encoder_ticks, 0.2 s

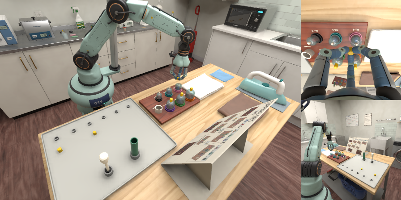R joints -48 29 77 -8 68 -10, 374 411 128, -1 -1 -100, 49 87 -1, 10, tips 0 -13 144, 11 6 144, -11 6 144. Torso joints 204. Base. Camera 872 -198 588, -60 47 -65, 60 80 4
1504,2378,2921,1954,2825,1934,10,0,-13,144,11,6,144,-11,6,144,204,0,0,2048

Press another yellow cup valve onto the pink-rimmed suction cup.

1493,2406,2901,1955,2814,1946,0,0,3,134,-11,-6,128,11,-6,128,204,0,0,2048
